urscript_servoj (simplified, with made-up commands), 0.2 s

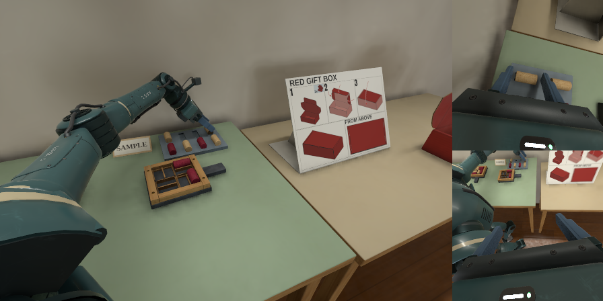R joints 36 89 30 116 -36 95 -15, 249 -283 1215, 35 70 -62, 92 -37 10, 110. L joints 79 53 -69 37 -70 68 -58, 641 500 892, 55 -37 -75, -56 -83 0, 58. Torso joints 301. Base. Head 34 34. Camera 103 50 1248, 68 47 -56, 57 -82 0
right: servoj([0.6237, 1.5466, 0.5194, 2.0240, -0.6327, 1.6539, -0.2645])
right: rq_move(0)
left: servoj([1.3734, 0.9287, -1.1985, 0.6420, -1.2136, 1.1793, -1.0161])
left: rq_move(121)
set_torso([0.301])
set_base([0.000, 0.000, 0.0000])
set_head([0.6011, 0.5941])

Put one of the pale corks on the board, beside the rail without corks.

left: servoj([1.3649, 0.9288, -1.1970, 0.6438, -1.2112, 1.1709, -1.0189])
set_base([0.000, 0.000, -0.0001])
